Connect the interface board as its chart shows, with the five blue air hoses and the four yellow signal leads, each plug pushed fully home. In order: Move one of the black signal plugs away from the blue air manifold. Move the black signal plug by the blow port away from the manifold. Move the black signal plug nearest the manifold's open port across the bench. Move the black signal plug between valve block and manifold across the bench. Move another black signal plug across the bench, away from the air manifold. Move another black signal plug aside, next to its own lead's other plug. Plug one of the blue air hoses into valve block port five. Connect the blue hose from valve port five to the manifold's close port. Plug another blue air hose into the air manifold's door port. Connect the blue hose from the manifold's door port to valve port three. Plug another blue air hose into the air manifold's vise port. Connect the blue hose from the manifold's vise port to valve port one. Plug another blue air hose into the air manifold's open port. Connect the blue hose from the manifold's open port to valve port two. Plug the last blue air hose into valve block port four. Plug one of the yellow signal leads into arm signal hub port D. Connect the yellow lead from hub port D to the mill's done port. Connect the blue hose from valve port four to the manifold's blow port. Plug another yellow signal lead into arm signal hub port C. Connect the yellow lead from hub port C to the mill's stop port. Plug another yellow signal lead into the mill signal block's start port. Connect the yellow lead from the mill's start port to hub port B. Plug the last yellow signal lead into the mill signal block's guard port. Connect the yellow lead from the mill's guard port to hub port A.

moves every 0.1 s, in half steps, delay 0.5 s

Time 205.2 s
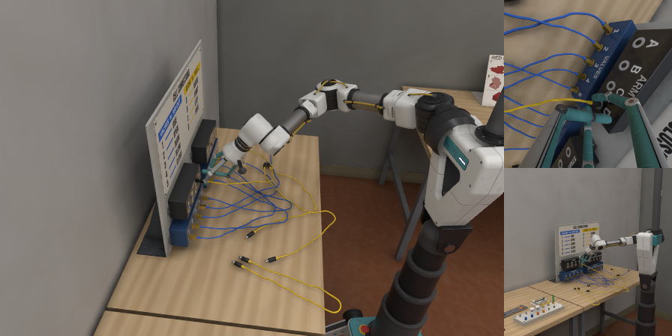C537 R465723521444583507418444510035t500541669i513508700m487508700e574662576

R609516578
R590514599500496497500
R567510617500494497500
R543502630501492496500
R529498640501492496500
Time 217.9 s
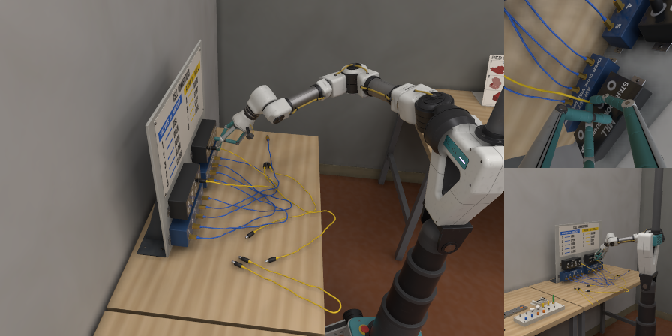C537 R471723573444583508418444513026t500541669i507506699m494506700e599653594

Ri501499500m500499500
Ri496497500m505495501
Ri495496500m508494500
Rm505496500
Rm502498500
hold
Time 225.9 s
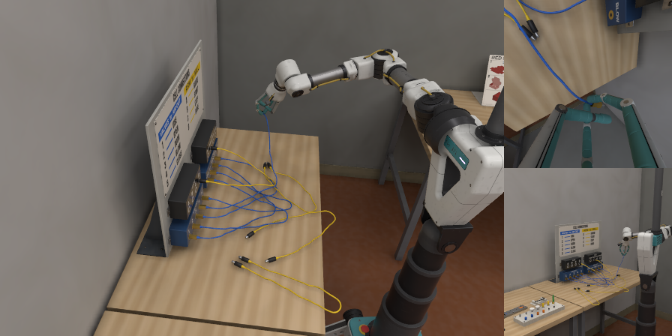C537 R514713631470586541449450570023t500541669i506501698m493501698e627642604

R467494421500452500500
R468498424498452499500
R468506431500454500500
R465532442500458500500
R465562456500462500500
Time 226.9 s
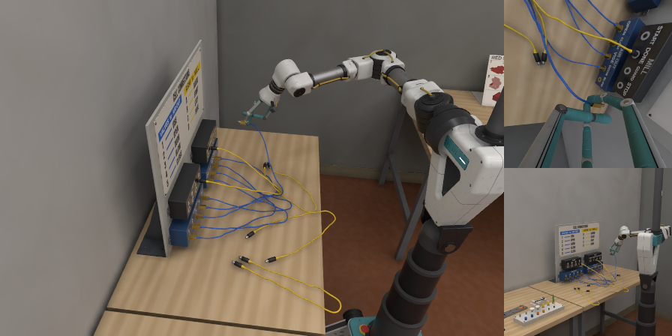C537 R498712602452587515417450525023t500541669i506501698m493501698e625643603

R464598516
R456570514
R455546508
R468522504
hold
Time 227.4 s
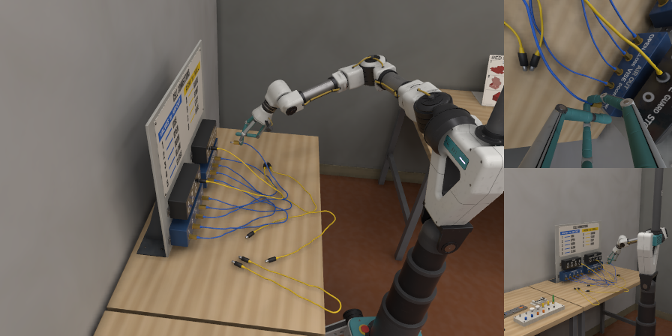C537 R492736600451587507414450512023t500541669i506501698m493501698e618648602

hold
hold
R502496497
hold
hold
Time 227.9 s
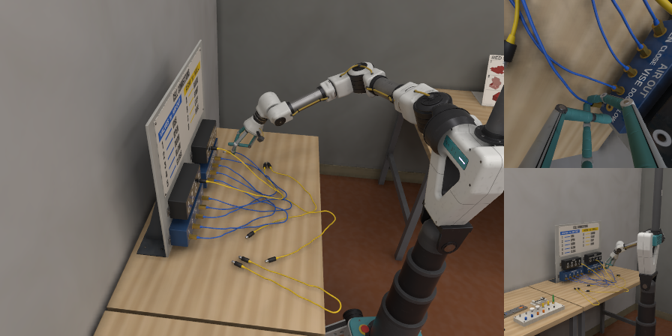C537 R484749603451587506414450510023t500541669i506501698m493501698e608654598

hold
R494496498
R484496499
R477496498
R477496498
R481494499
R486494500
R488494499
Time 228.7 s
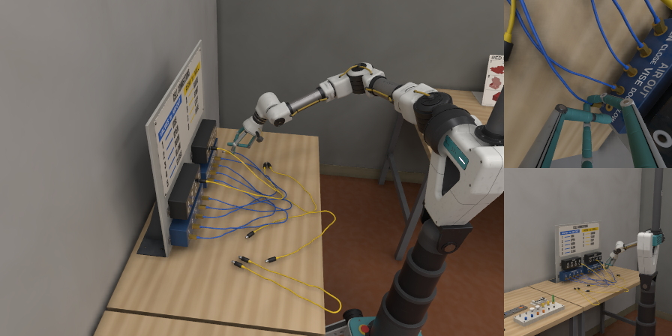C537 R483749603451587506414450511023t500541669i506501698m493501698e607654598

R490496498
R490498498
R491498499
R491498499
R490496500
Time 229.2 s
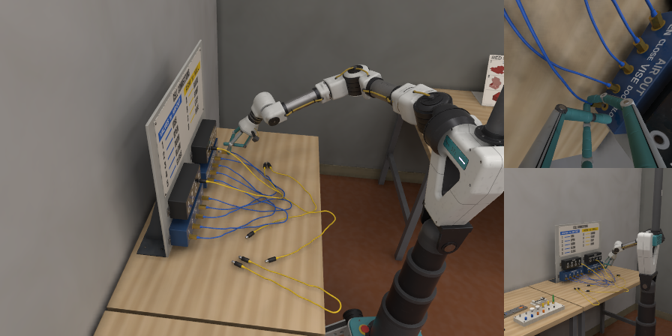C537 R479749603451587506414450511023t500541669i506501698m493501698e603656596

hold
hold
hold
hold
R491496499503500507500
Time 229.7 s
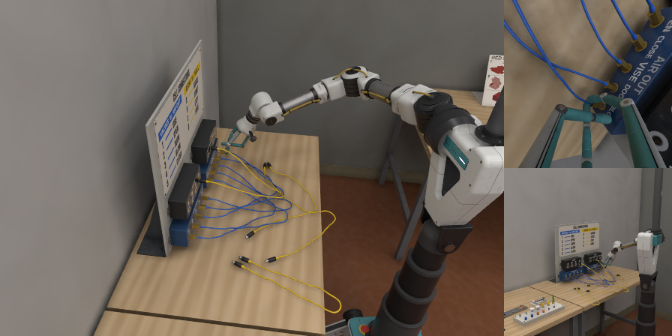C537 R476749604451587506414450511023t500541669i506500698m493501698e600657595

R485496497502500514500
R481496499502500518500
R480496498502500518500
R478494500502500518500
R474492499501500516500
R471492499501500513500
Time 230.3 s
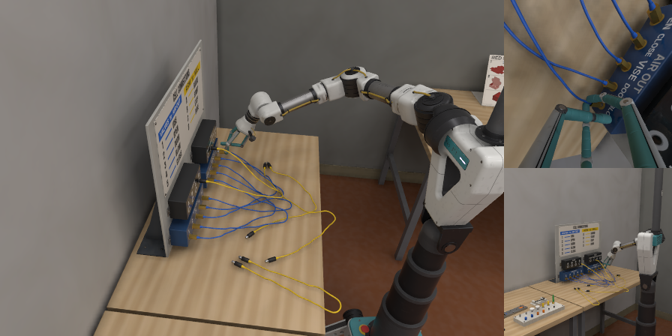C537 R475749604450587506414450511023t500541669i506499697m493499697e600657594

R470490498
R471490497i489516502m512515501
R478492497i489516503m513514501
R493492495i489515504m514514502
R503496495i487515502
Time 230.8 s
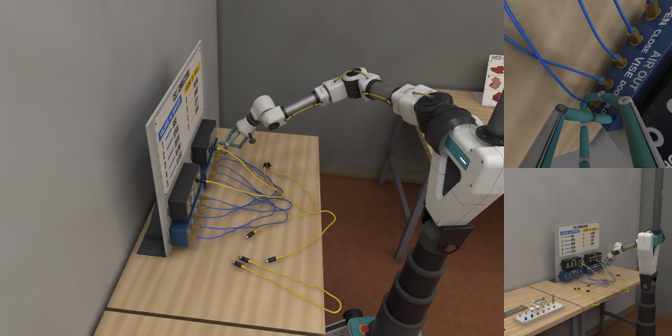C537 R473749604443581508419442510027t500541669i506493695m493494696e602658595

R513500495500500497500i486514500m515513499
R519502494498500489500i484513497m516513496
R515500493
hold
hold
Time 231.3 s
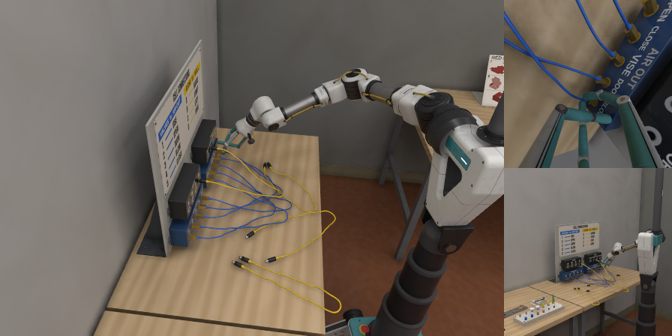C537 R471748605440580508421440510030t500541669i508490697m493491697e601659594

hold
hold
Ri507504500m493504500
Ri513507500m487507500
Ri513507499m487507499
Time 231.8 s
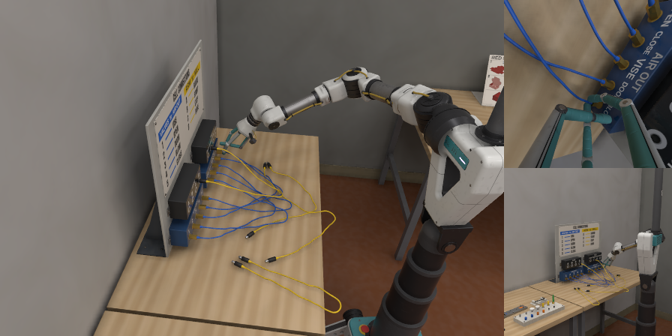C537 R474749604444583507418444511024t500541669i507502700m493503699e602658595

Ri509505500m489507500
Ri498500500m501500500
Ri494498501m506497501
Rm507496501
Rm505498500
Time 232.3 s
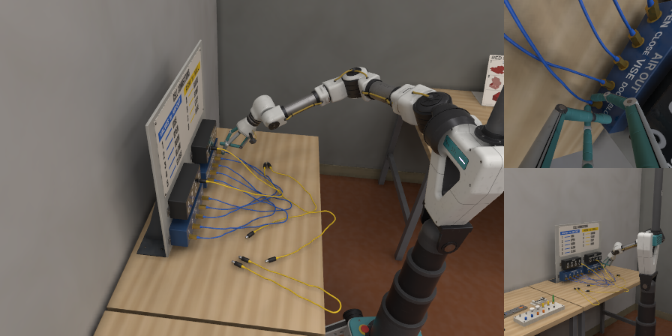C537 R474749604444583507418444511037t500541669i516508700m484508699e602658595

Ri498499500
hold
hold
R521476495
R536460491501502498500
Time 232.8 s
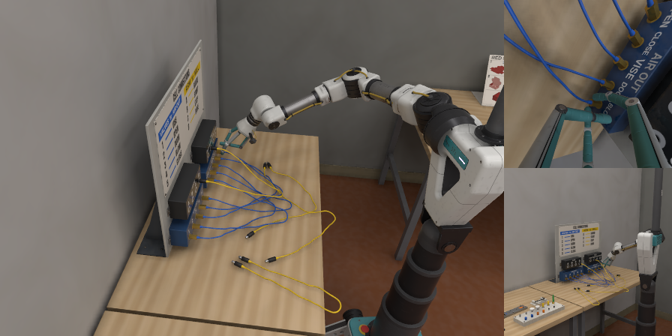C537 R474749604444583507418444511037t500541669i515508700m485508700e602658595

R552452485500514497500
R559462478500528497500
R561478472497540498500
R562488467498546499500
R563490469498548499500
R564492467498550499500
R563492469498550499500
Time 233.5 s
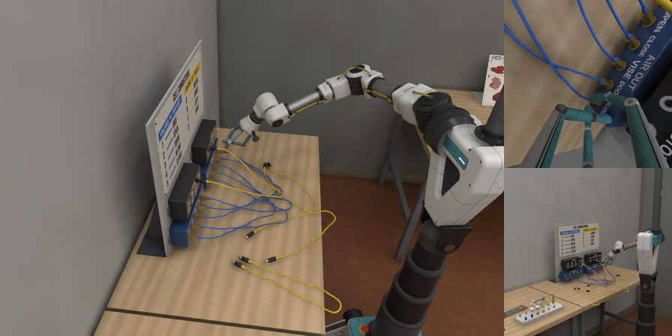C537 R478745603445583508418444512035t500541669i513507700m486508699e606655597

R562492467498550499500
R561494469500550497500
R561492469500550497500
R561494469498550496500e488500496
R562494470498548496500
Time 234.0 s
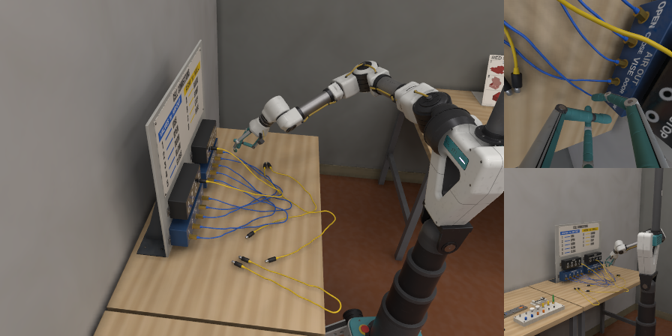C537 R490742599451584523424446537035t500541669i513507700m487508699e612653600

R562494470498548499500
R562494470500548497500
R562494470500550497500
R559494471498550496500
R552498471498548496500
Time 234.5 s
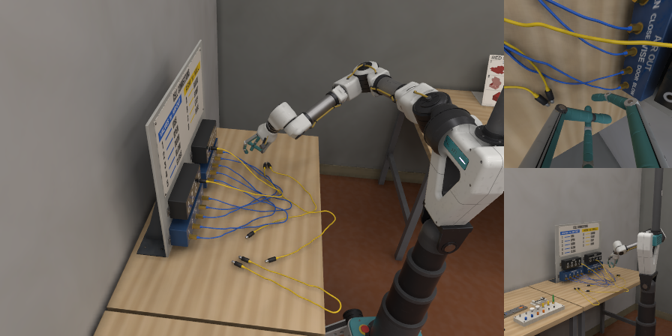C537 R502741594461585536439447559035t500541669i513507700m487508699e612654600

R540506477500544497500
R514516483500532497500
R490526493
R482520497
R488512499
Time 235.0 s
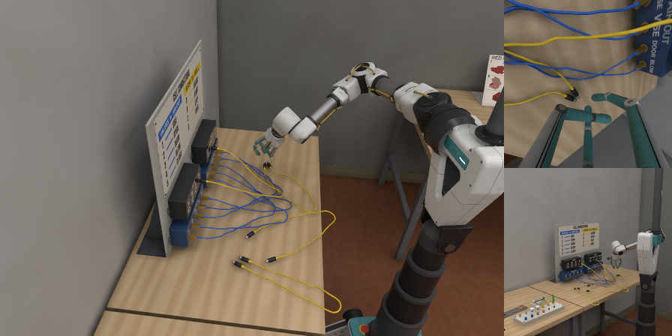C537 R516741589477586546464449578035t500541669i513507700m487508699e610655599

hold
hold
hold
hold
hold
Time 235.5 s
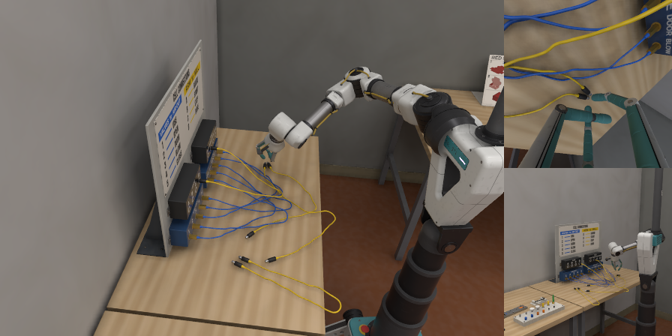C537 R519744586489586549480450584035t500541669i513507700m487508699e604658596

R501498498
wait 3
R498518496500512500500
R495538497499524502500
R492558494499534502500
R492562494502534501500
R496556495502526501500e464526475
R500544497e480518484
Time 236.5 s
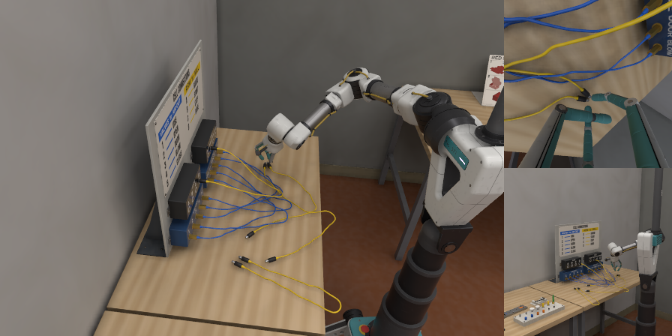C537 R519745587489586549480450584035t500541669i513507700m487508699e604659596

R501526498
hold
hold
hold
Ri501500499
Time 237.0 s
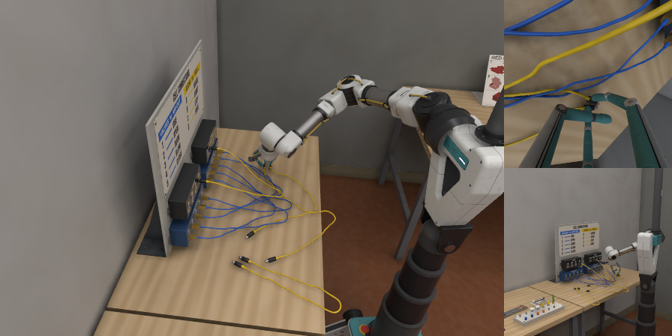C537 R518755586498587550496450586035t500541669i513507700m487508699e597665591

Ri502500499
Ri502500499
Ri501500500
R501494498i499500501
hold
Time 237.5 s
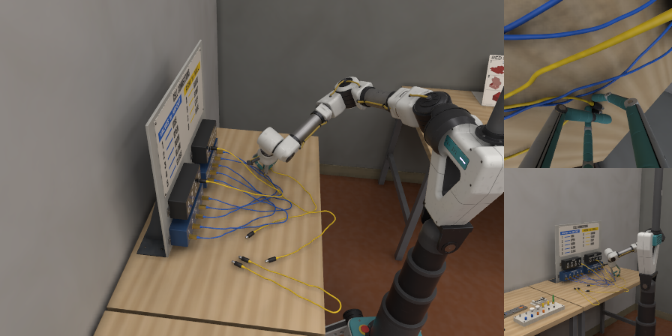C537 R517759586499586550498450586035t500541669i513508700m487508699e596666590

hold
hold
hold
Ri487492496m513492497
hold
R504498498
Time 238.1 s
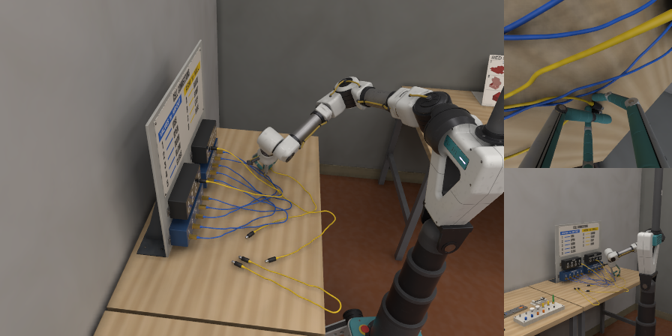C537 R517759586499586550498450586035t500541669i513508700m487508699e596666590

Ri486494495m514494495
Ri479493492m520493492
Ri476494491m524492490
Ri474495489m526493488
Ri472497488m527495488
Ri471499488m528497488
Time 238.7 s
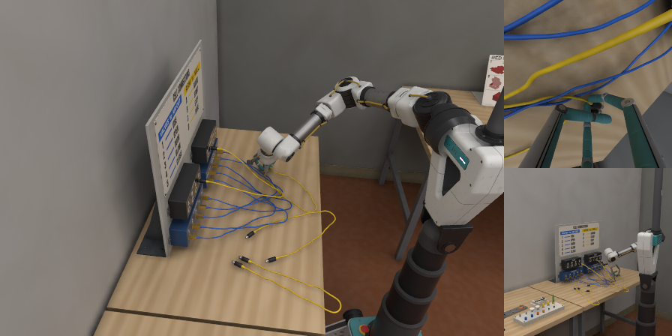C537 R517758586498586550498450586025t500541669i508502698m492503698e596666590

hold
hold
R518478498500494500500
R539458496500486500500
R574444498500472500500
R603444499500462500500
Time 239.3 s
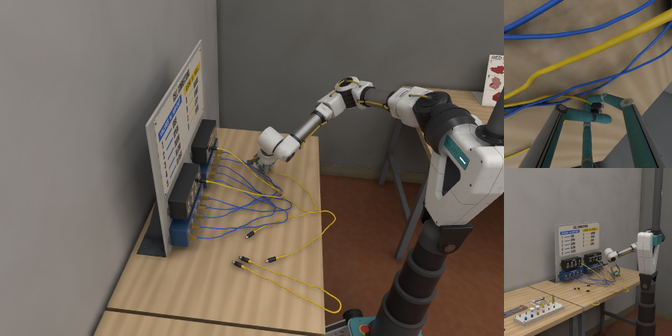C537 R518758586498586550498450586023t500541669i507501698m493501698e596666590

R610446499500454500500
R597444494500452500500
R560432488501450498500
R521420483500450497500
R488406479500450497500
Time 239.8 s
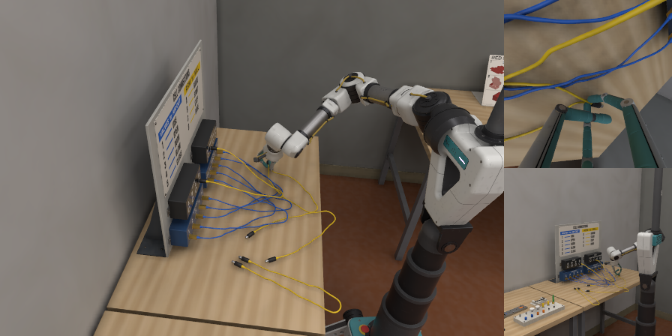C537 R522754586495586550493450586024t500541669i507502698m493502698e601662594

R469400478500452500500
R459398474500452500500
R454400468500452500500
R443406456500450500500
R430412439500450500500
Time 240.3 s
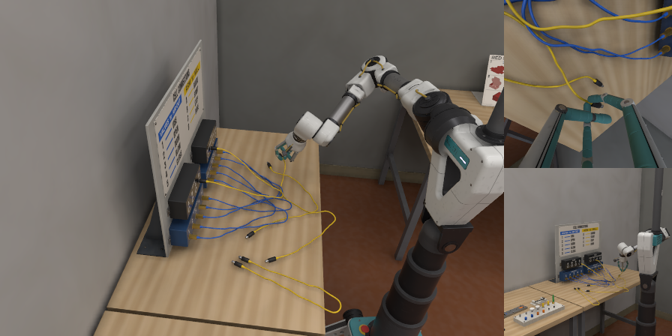C537 R536741584478586545462450578023t500541669i507502698m493502698e621649602

R419422424500452500500
R412428412500452500500
R410434408500452500500
R410436406502452501500
R410438406502452501500e419512476
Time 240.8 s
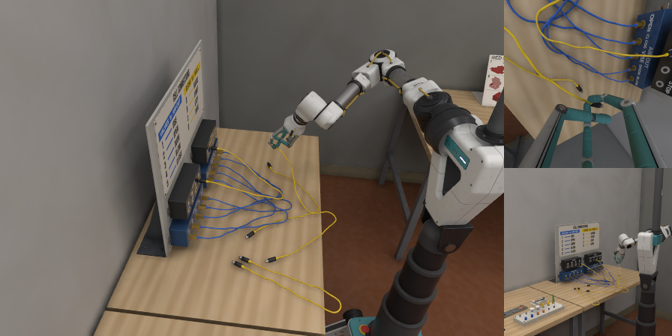C537 R526721578464586535438450561023t500541669i507502698m493502698e626643603

R410444401500454500500e416510471
R419464392499458502500
R431490382499462502500
R447516373499468502500
R455534369500470503500
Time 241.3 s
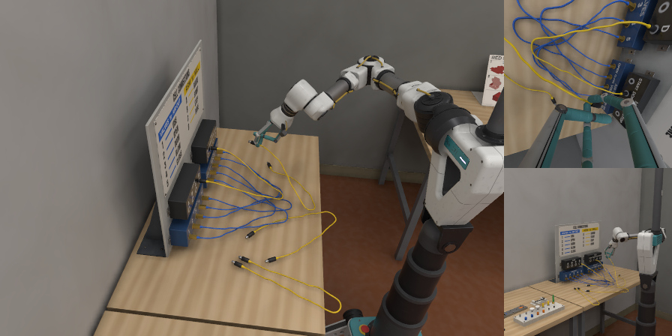C537 R508708560455587522422450537023t500541669i507502698m493502698e614648601

R462544366500474500500
R465550368500474500500
R466562374500478500500e431542442
R464574387499484502500e438542442
R449572416499490502500
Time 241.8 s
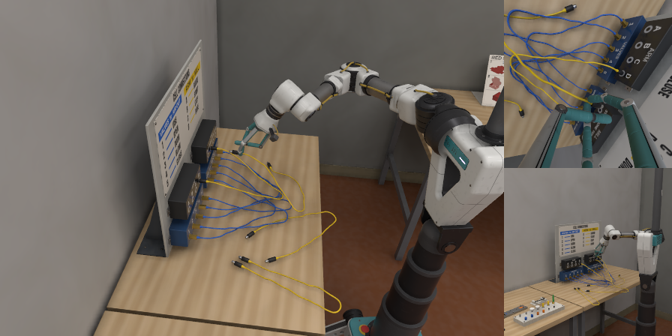C537 R492705537451587508415450515023t500541669i507502698m493502698e596652593

R434562444
R428540474
R435522491
R456506501
hold
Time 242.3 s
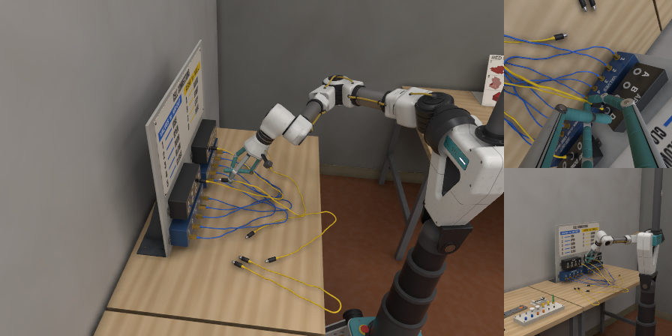C537 R484717512450587501413450501024t500541669i507502698m493502698e581660582

hold
hold
hold
hold
hold
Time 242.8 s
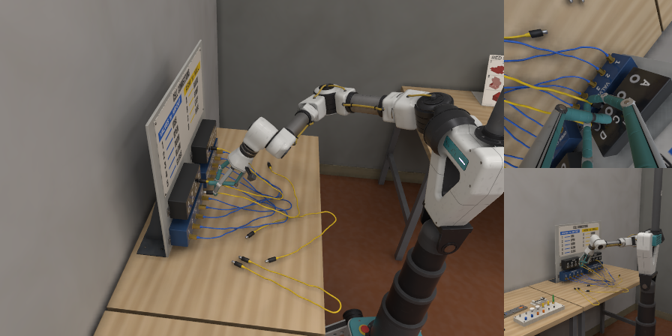C537 R472724508450587500413450500023t500541669i507502698m493502698e572665573

R494494498502502501500
R487490498500506500500
R480488498500508500500
R480490498500508500500
R483492500
R487494501
R488496499
R490496498
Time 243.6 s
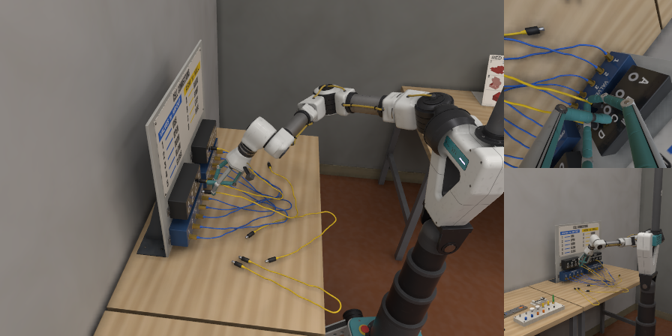C537 R471724508450586500414450501023t500541669i507502698m493502698e571665572

R490496498
R490496500
R490496500
R487496501
hold
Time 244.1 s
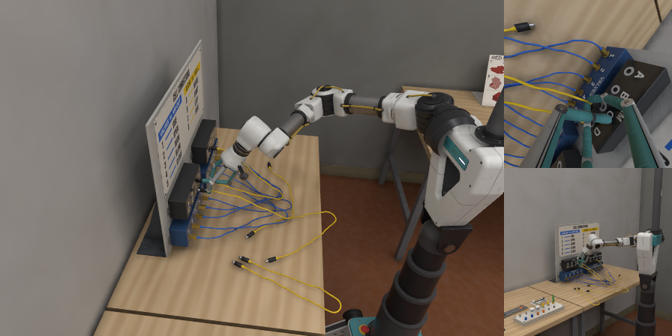C537 R466723508450587502414450504023t500541669i507502698m493502698e569665569

hold
hold
hold
hold
hold
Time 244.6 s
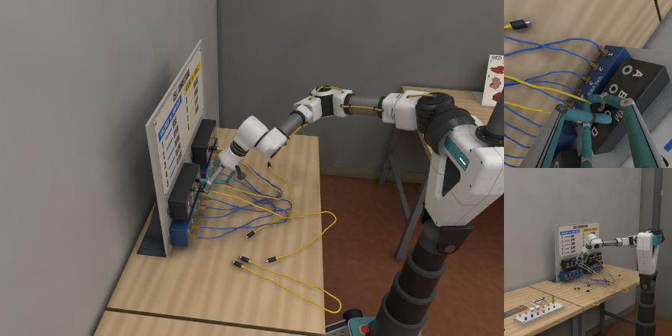C537 R465723508450587502413450504023t500541669i507501698m493500698e568665568

R493498500501500508500
R490498500503500517500
R486498502503500524500
R483496503503500524500e517510514
R479494502502500518500
R476492503
